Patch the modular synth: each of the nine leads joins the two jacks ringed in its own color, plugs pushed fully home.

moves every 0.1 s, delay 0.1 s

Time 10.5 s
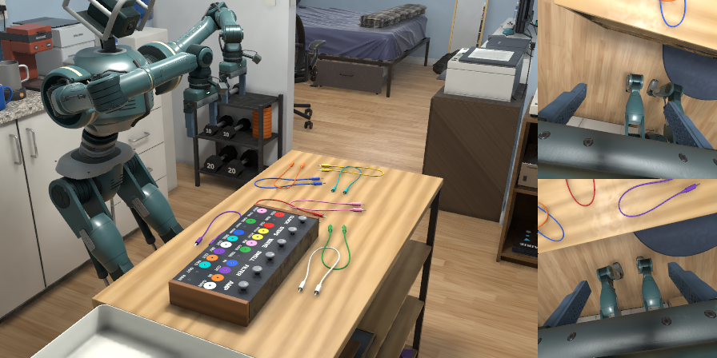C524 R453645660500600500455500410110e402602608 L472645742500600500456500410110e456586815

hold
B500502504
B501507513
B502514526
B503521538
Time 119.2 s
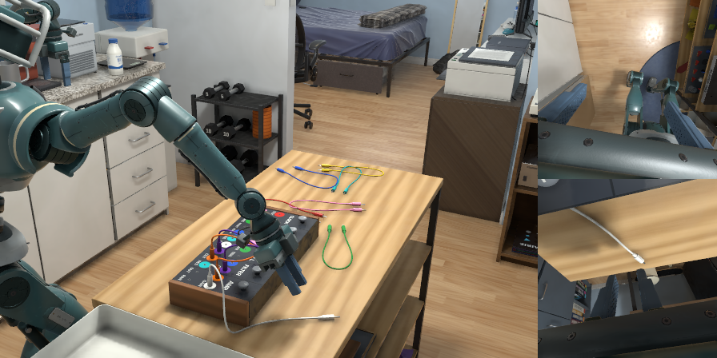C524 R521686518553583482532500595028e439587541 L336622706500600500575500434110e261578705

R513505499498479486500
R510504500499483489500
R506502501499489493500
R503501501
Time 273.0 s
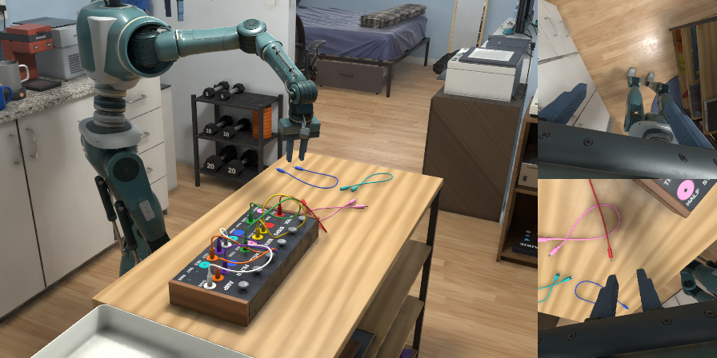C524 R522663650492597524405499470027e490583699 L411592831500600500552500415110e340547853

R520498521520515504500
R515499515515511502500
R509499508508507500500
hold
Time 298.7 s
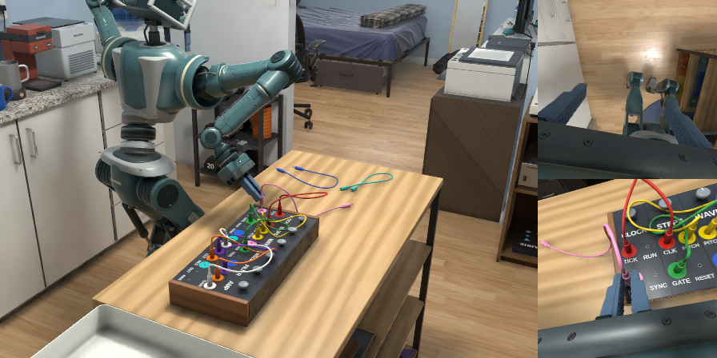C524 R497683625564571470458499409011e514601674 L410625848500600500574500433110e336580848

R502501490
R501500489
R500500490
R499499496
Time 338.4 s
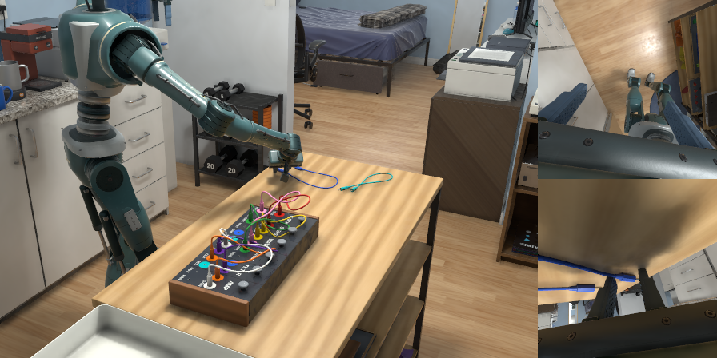C524 R513705725488570570402500482027e465632649 L402593815500600500552500415110e331548836

hold
hold
hold
hold
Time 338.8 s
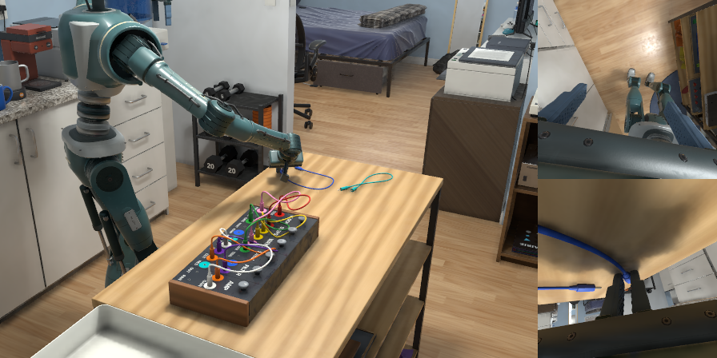C524 R513705725488570570402500482011e465632649 L402593815500600500552500415110e331548836

hold
R500489500
R500476500
R500463502
R499455504500498500500
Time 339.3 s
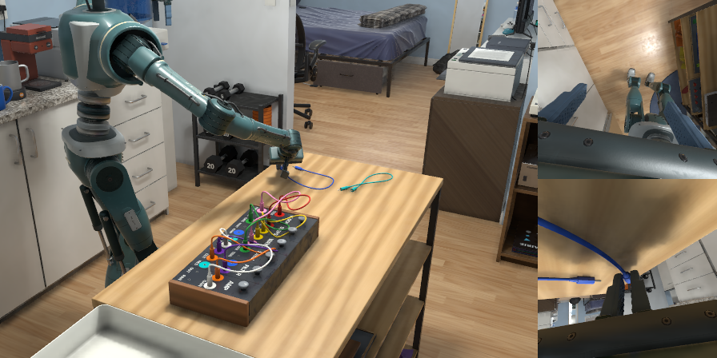C524 R513700725488571570402500483011e466629646 L402593815500600500552500415110e331548836

R500444508500497500500e507473488
R501437511500497501500e509473493
R500433512500496501500e508474495
R500432512500496500500e508476499
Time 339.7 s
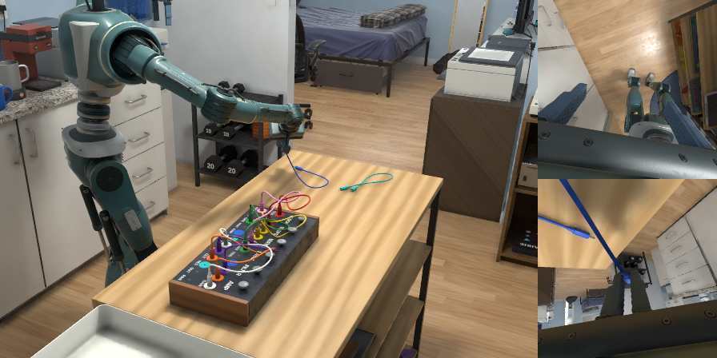C524 R513678729486571569402500480011e468619641 L402593815500600500552500415110e331548836

R500431513500496500500e509476503
R500431513500496500500
R500431514500495500500
R500432514500495500500
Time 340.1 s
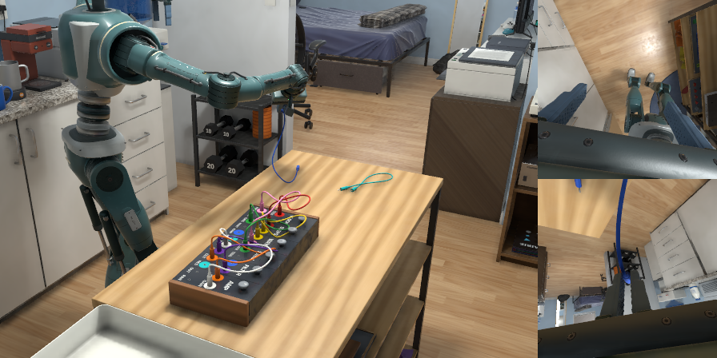C524 R513649734482571568403500474011e472609642 L402593815500600500552500415110e331548836

R501431514500496500500
R500431513500496500500
R500431513500496500500e511470524
R499434512500496500500
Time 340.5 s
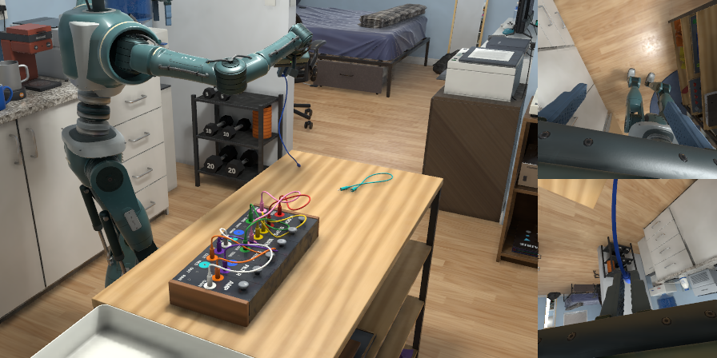C524 R514619740477571567405500468011e477600650 L402593815500600500552500415110e331548836

R495440506500496500500
R490453496499496499500
R483470481498497499500
R475485468497498499500
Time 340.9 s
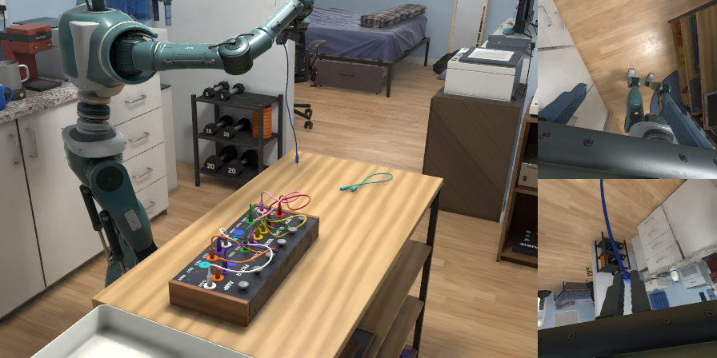C524 R512594742474571565407500463011e479588658 L402593815500600500552500415110e331548836

R469497458496498498500
R466503453496497498500
R465506451495497499500
R466506452495498499500
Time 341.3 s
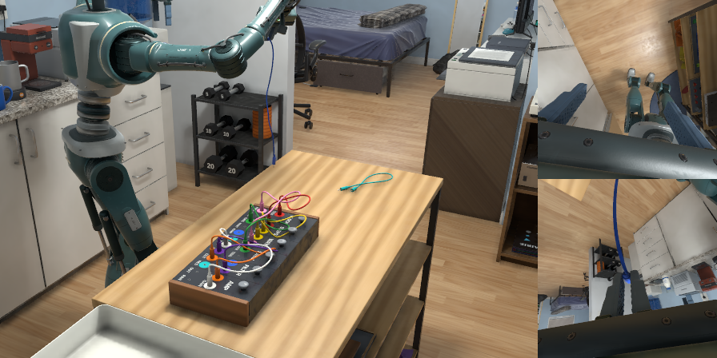C524 R499591726474575561408501460011e474589642 L402593815500600500552500415110e331548836

R465506452495498498500
R465506451495497498500
R465505451495497499500
R466506452495497499500
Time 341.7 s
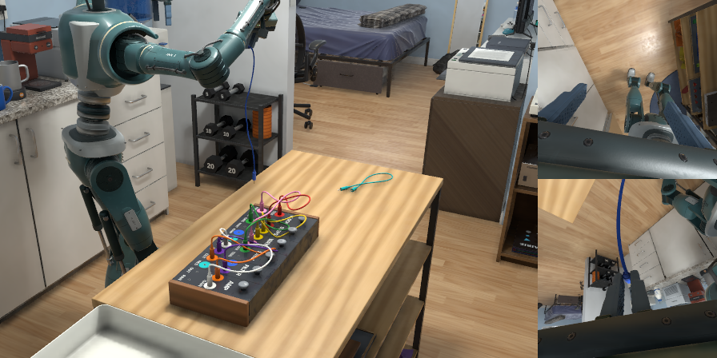C524 R485593705475580555409501458011e462590624 L402593815500600500552500415110e331548836

R467508454495497498500
R470512458494497497500
R477520466491497496500
R485530475487497494500e476501486
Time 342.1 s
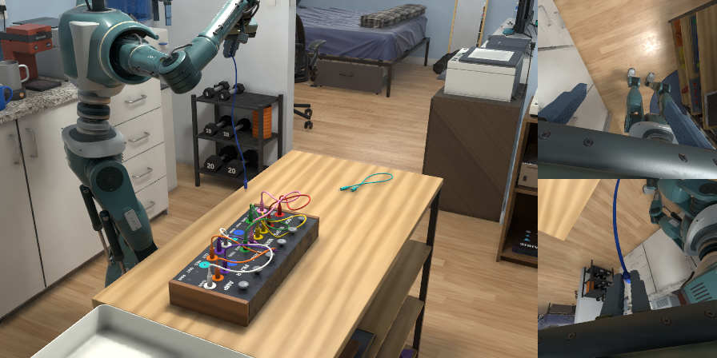C524 R471596686476585548411501454011e445589610 L402593815500600500552500415110e331548836

R493539484484497492500e487503492
R498544488483497491500
R502544484483497490500
R504542475483497490500
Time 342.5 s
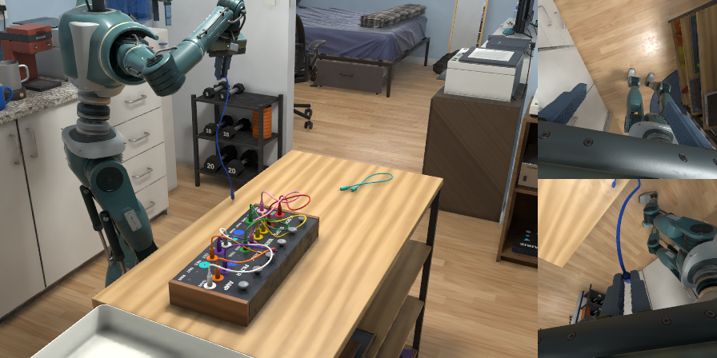C524 R467612678484595528413500450011e438590606 L402593815500600500552500415110e331549836

R506537462484497490500
R508532451485497490500e464496487
R509530443486497491500e457495487
R509529440486497491500e456494490
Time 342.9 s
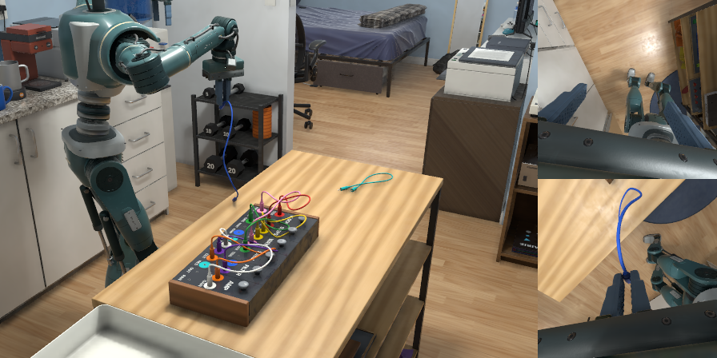C524 R469628663498600504416500446011e427588602 L402593815500600500552500415110e331548836

R510528438486497490500e457493494
R510527438486497490500
R510527438486498490500
R511527439487498490500
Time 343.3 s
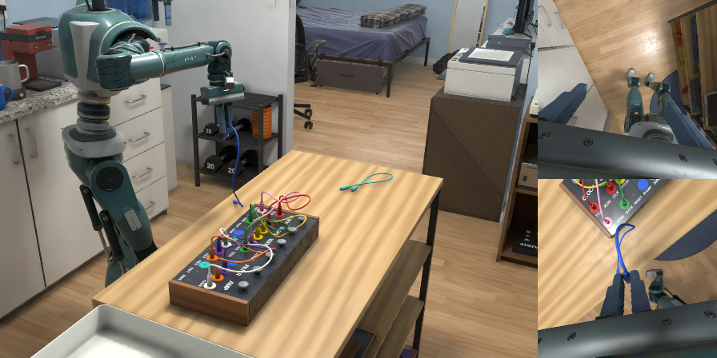C524 R473640636511598484418500442011e408585598 L402593815500600500552500415110e331548836

R511527439487497490500e476495502
R511527440487497489500e481499502
R511527439487498489500e485501501
R511527439487498489500e489503500
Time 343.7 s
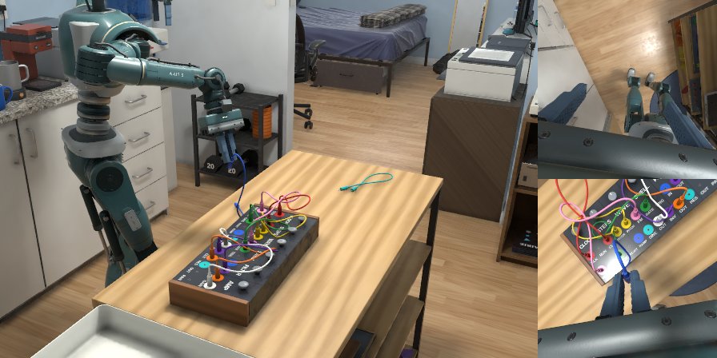C524 R478652610526590466421500439011e398582599 L402593815500600500552500415110e331549836

R510526445488498489500e495508500
R509527453489498490500e499512499
R507528470492498493500e503515498
R505529488495499495500e509518498
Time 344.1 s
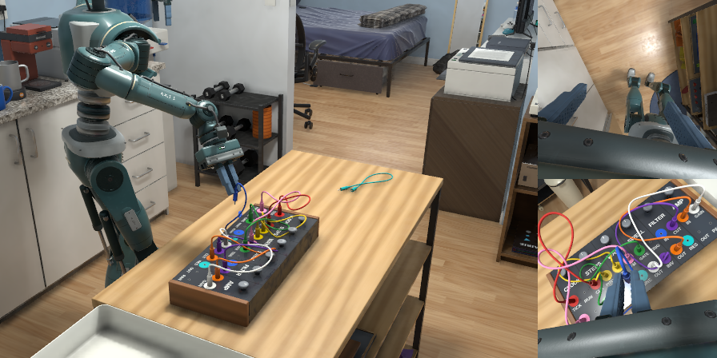C524 R481664587540578452423500436011e395585599 L402594815500600500552500415110e331549836

R503530504497500497500e512519498
R501528514
R500522516500500499500
R500516512
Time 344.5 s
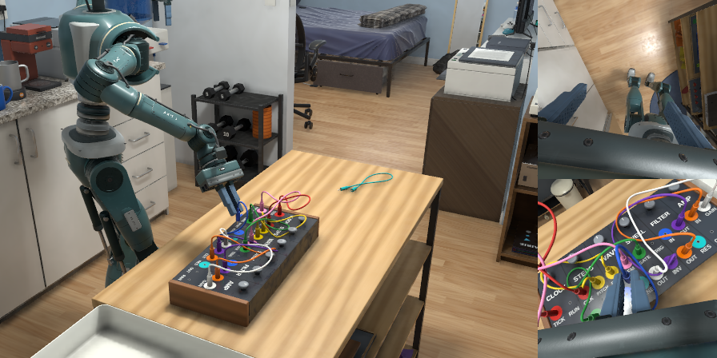C524 R482676586544574448424500435011e399593598 L402593815500600500552500415110e331549836

R500509506
hold
hold
hold
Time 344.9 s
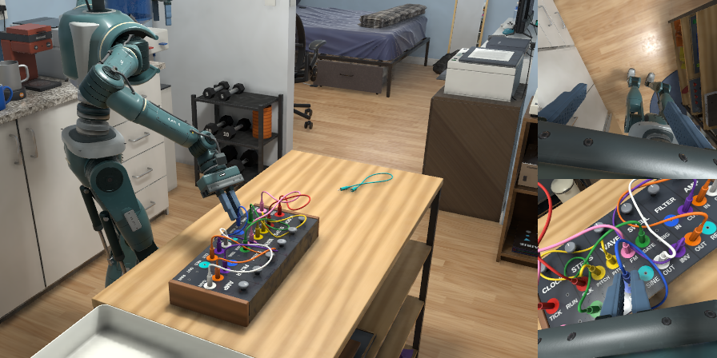C524 R482680589544573448424500435011e401595598 L402593815500600500552500415110e331549836

hold
R499501501499500500500
R499503501498500500500
R500504502497500499500
R501504502497500499500
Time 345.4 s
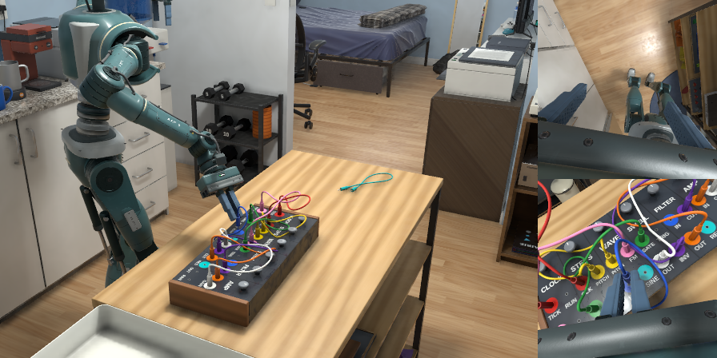C524 R482681590544573448424500435011e402595598 L402593815500600500552500415110e331549836

R501505503498500499500
R501505501499500499500
R500506500
R500506500
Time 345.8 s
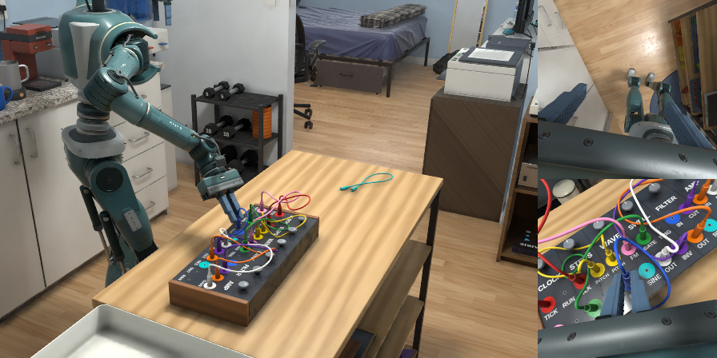C524 R482683591545570445424499435011e404597598 L402593815500600500552500415110e331549836

R499506500
R499507500
R499508500501500501500
R499508500502500502500
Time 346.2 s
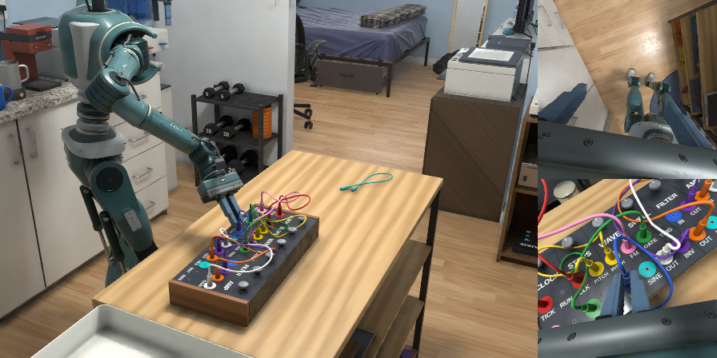C524 R482685591546570445424499435011e405598598 L402593815500600500552500415110e331549836

R499510500
R499511500502500502500
R499512500
R499512500502500502500
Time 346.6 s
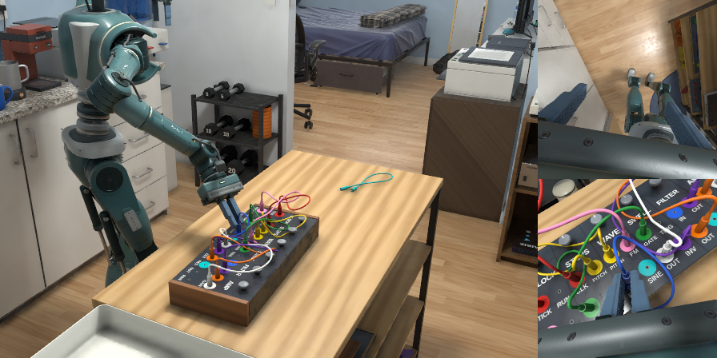C524 R482687591546570445424499435011e406599598 L402594815500600500552500415110e331549836

R499515499503500503500
R499516499
R499516499504500503500
R499516500
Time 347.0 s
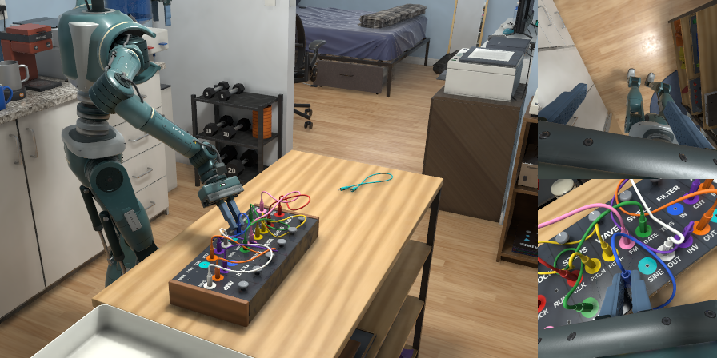C524 R482688591545571445424499435012e407599598 L402594815500600500552500415110e331549836

R499517500
R499517500503500504500
R501502499500500500500
hold
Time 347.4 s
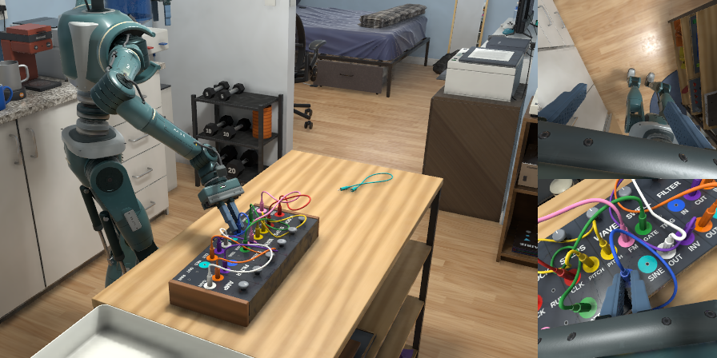C524 R482690591544571446424499436011e408600598 L401594815500600500552500415110e331549836

hold
hold
hold
hold
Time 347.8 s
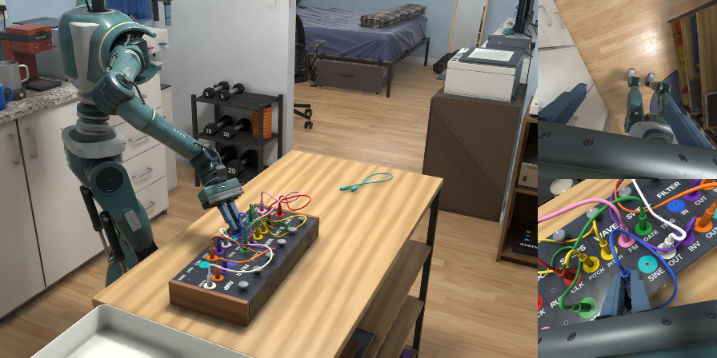C524 R482690591545571445424499435011e408600598 L402593815500600500552500415110e331549836

R501501499
R501501499500500499511
hold
R500500499
hold
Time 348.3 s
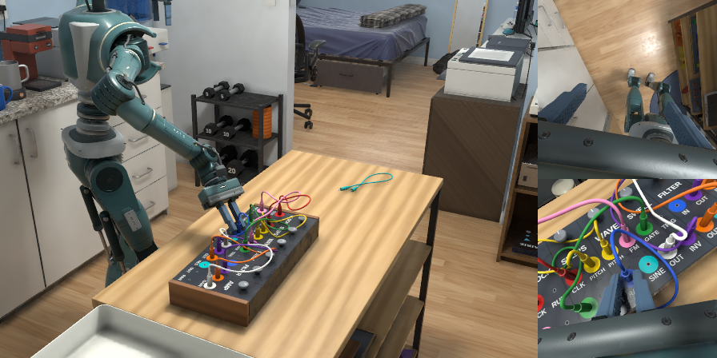C524 R483690591546570446424500435021e408600598 L402593815500600500552500415110e331549836

R499499500
R496492505
R491483511
R487476515
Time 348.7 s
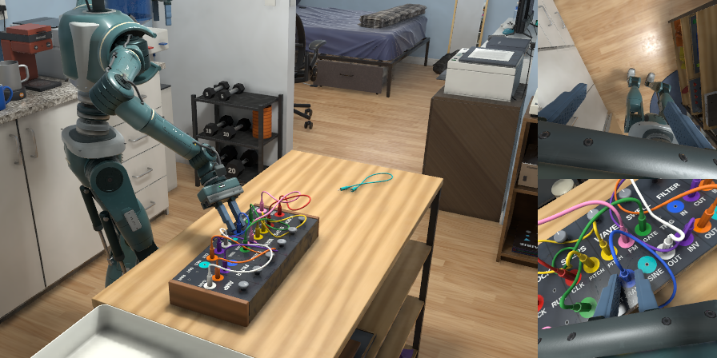C524 R482688591546570446424499435022e406599598 L402593815500600500552500415110e331549836

R486471517
R488466514
R491461511500500501506
R495457505
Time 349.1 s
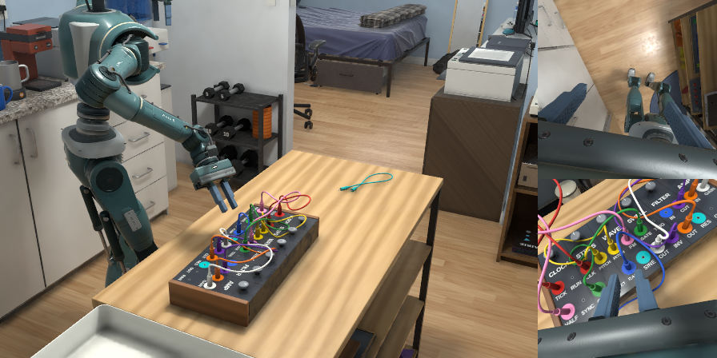C524 R476676598546570446424500435022e398594598 L402593815500600500552500415110e331549836

R499456501e480486504
R501462499e482488503
R502472498
R502485498
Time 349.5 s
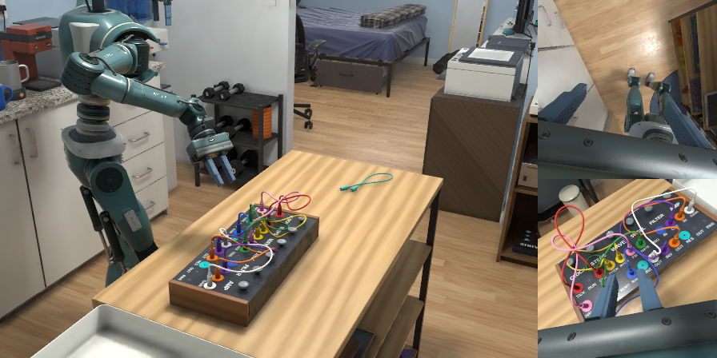C524 R475658599545571446424499436028e389587599 L402593815500600500552500415110e331549836

hold
hold
hold
hold
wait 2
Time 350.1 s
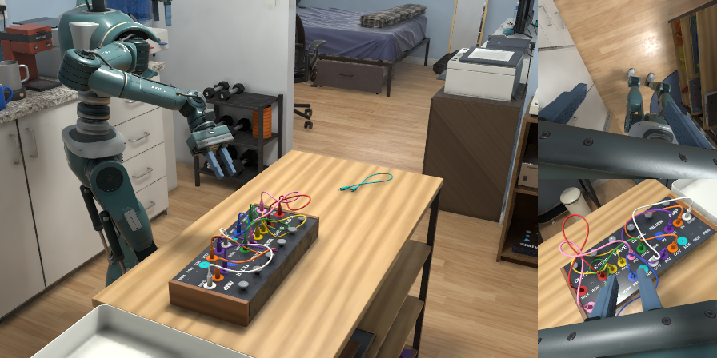C524 R476654599545571445423499436028e388586600 L402593815500600500552500415110e331549836

hold
B500500497
B500500487
B500500473
R499501500 B500499460
B500499448
